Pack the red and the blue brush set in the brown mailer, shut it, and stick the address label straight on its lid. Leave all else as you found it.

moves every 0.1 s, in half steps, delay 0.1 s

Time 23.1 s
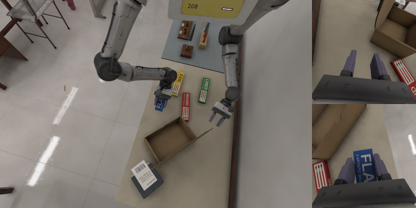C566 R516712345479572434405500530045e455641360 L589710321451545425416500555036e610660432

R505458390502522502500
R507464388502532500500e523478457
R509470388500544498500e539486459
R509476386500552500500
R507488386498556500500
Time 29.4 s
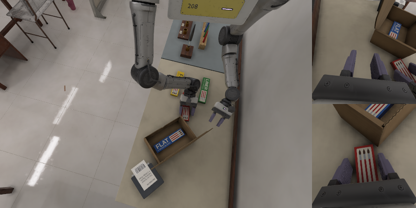C566 R557728341491566425401500512058e495652359 L589710321451545425416500555036e610660432

hold
hold
hold
R500500498500500500494
hold
hold
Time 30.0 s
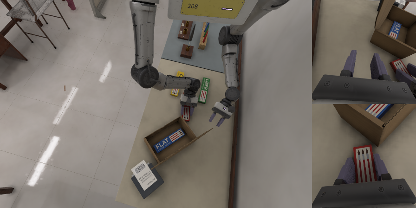C566 R557727341491566425401500512045e495652359 L589710321451545425416500555036e610660432

hold
R500474500
R500444500
R504420494502498500500e479472461
R506408484e481466453
R487416456502508500500
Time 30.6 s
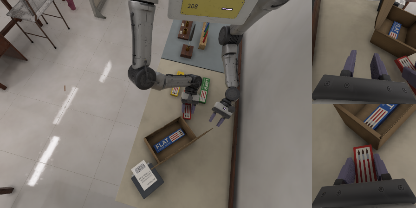C566 R557712340492566426401500511045e491647351 L590710321451545425416500555036e610660432

R460434427502522500500
R435456408500536500500
R425474402500546500500
R421488402500552500500
R419496404498554500500
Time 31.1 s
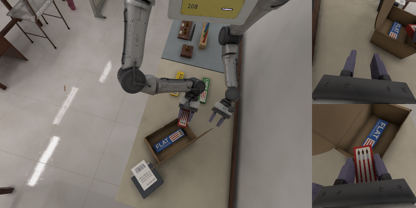C566 R543701319471567432408500539045e480640345 L589710321451545425416500555036e610660432

R417504404498558502500
R419508408498560502500e506490490
R430510422498556502500
R446510442498546502500
R471508471500526500500
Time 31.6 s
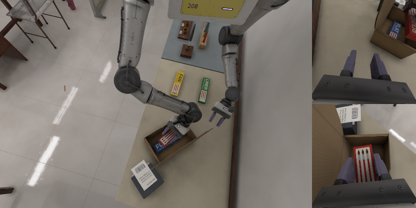C566 R520703295438566458444500583045e481638343 L589710321451545425416500555036e610660432

R492502492500508500500
hold
hold
R502500500
hold
hold
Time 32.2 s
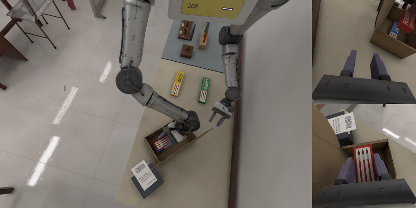C566 R519703294436566460447500585045e481638343 L589710321451545425416500555036e610660432

R502500498
hold
hold
hold
R500518502
R500538502
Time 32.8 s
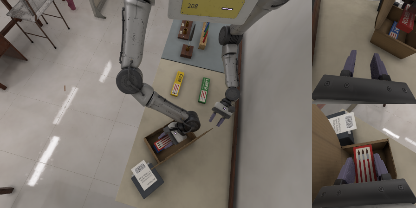C566 R519703293436566460447500585045e482638343 L589710321451545425416500555036e610660432

R500556504
R498564502
R498558502
R500546502
R500534502
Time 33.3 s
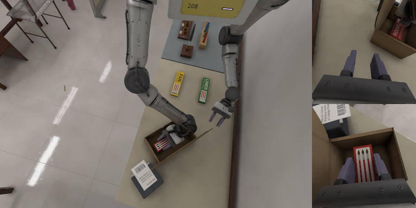C566 R519720294436565460447500585045e491643347 L589710321451545425416500555036e610660432

R500522500500498500517
R500510500
hold
hold
hold
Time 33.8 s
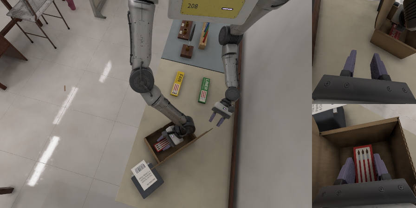C566 R519723294436565459446500584050e493644348 L589710321451545425416500555036e610660432

hold
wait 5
R498502500
hold
R500500500
hold
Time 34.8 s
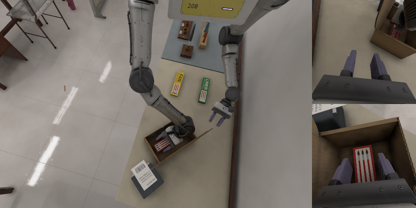C566 R519723294436565459446500584062e493644348 L589710321451545425416500555036e610660432

R502496500
R504476504
R510454508
R514434510
R516422510500498500500e463478477 L500498502
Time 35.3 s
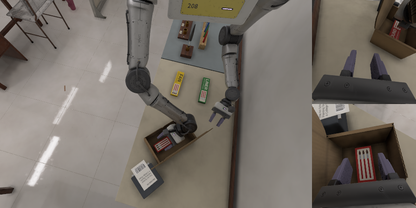C566 R521714296436566459446500584062e487642347 L589710321451545425416500555036e610660432

R510414510498490500500e453470475 L496492516502502498500
R500412510498478502500 L491486536506506496500
R488408510498462504500 L484476562510510494500
R482400509496448504500 L482468579512512494500
R476392509496440504500 L479462591512514492500
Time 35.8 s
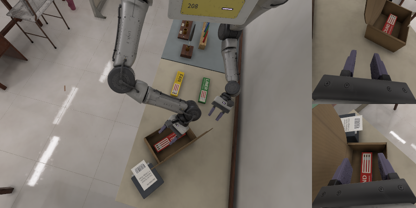C566 R521689298449564442425501566062e469631341 L587705333448551432420500560036e609655442

R474386511496436504500 L477460597514516490500
R476384513494432504500 L477460599514516490500
R476382513494432502500e394394499 L477458601514516490500
R476380513494432502500 L477458601512516488500
R478382515494434502500 L477460597512516488500
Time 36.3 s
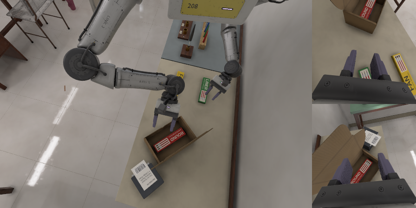C566 R514657302492559420401500511062e440605341 L582693360446565446430501571036e606641464

R482400515494442500500 L480466585510514490500
R486422512496454498500 L486472566508512492500
R492454506498474498500 L493484536
R498484500498492500500 L496494512502502500500
L502500500
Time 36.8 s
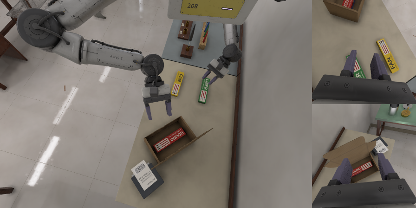C566 R511640305519556420403500477062e425589350 L579687375446571455436500577036e605630474

hold
R498500500500500500500
L500500498
R500500500 B501499503
B506498510
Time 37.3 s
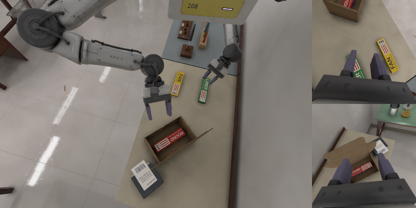C566 R511640305519556420403500477062e425589349 L579687375446571455436500577036e604630474

B513498521
B520496533
B526494544
B531492553
R502500498 B536489561
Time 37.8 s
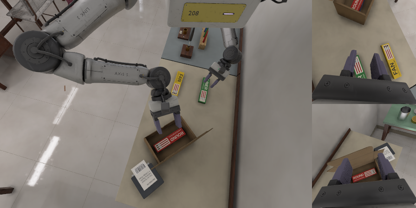C566 R526640286532556424408500462062e432590321 L581687366454571447424500566036e593630468

B540486568
B542483574
B543480577
B544477578
B543474578
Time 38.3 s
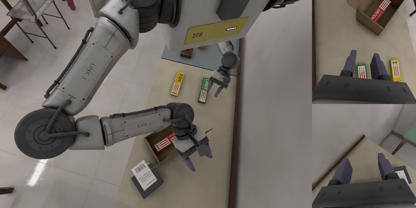C566 R550640261550557434420500440062e453590267 L583687352469571437410500544036e567630453

B539472577
B535472573
B531473568
B527474561
B521477553
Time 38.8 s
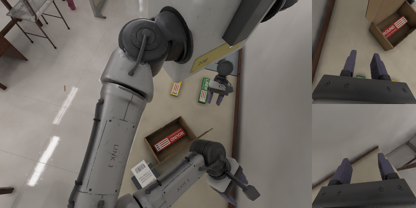C566 R577640242566556451441500420062e480590223 L583687338488571430401500517036e541630433

B516480543
B512485533
B508490522
B503495511
hold
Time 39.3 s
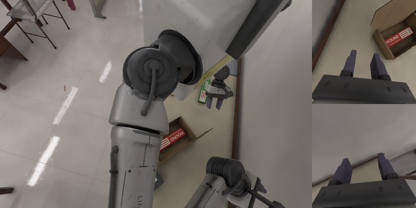C566 R585640238571556457448500414062e493590208 L582687335494571430400500508036e530630423

hold
hold
hold
hold
hold
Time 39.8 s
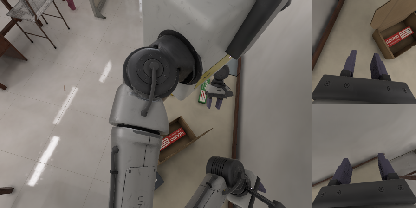C566 R585640239571556457448500414062e492590208 L582687336494571430400500508036e530630423

R511512478518506485510 L507498478495512480540
R521524453537514473500 L515496454493524460540
R510534438557524462500 L520494441492538442540
R492540436571532456500 L524492441492548430539
R460544447579538458500 L523492455496556424500
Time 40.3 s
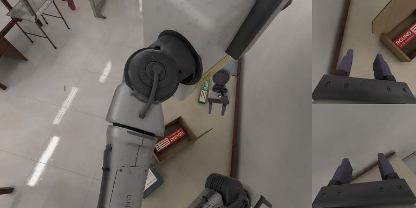C566 R586648226580550466441552438072e480596212 L587686323504566425419546536062e538637423

R435542460581542462500 L519488467498560422500
R411540477579542468500 L513488478498564424500
R398538493577542472500 L510488488500566426500
R392534509575540474500 L504486494500566430500
R389532519573538478500 L500486496500566434500
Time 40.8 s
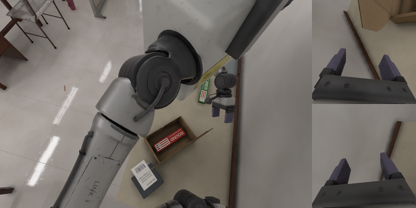C566 R563657223582549471451587506072e453599224 L589683319502562422490578562079e565645433

R391530527568534482500 L496488498500564438500e625508526
R399528533562530484500 L492488498498562444500
R405526541560526488500 L488488498497558448500
R409524545556522492500 L486488498497556450500
R411522551554520494500 L480488497495558452500
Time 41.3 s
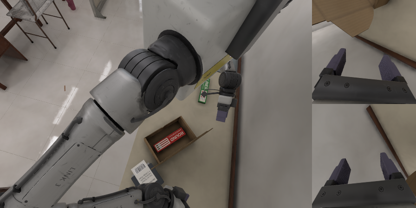C566 R536664233582553478472571564072e436587233 L587680318491562422562565544079e596646436

R414522558556518494500 L478486495493562452500
R414522568558516498500 L474486493491566450500
R412522577558514502500 L468486489489568448500
R416522586558512506500 L462484483487572448500
R423522592556508510500 L459484481485572450500
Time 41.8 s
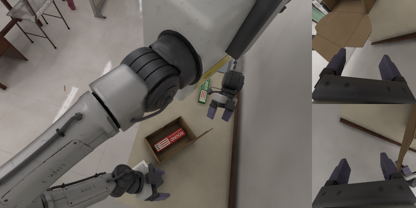C566 R513670253580559496484528595072e432576236 L578676316473563427596526487079e622646425

R438518584548504513500 L463486481487564456500
R454516569536500513500 L468488483489552466500
R475510539520500507500 L480492489491530482500
R494502512 L492498496
R500500502
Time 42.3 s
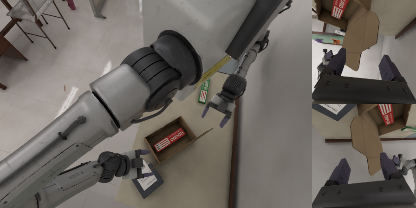C566 R503673268576564511485500599072e432575237 L572673312462564433587499450079e632647413

R500500500500498500500 L500500500
hold
hold
R508514502 L496514494
R518528503 L492528486
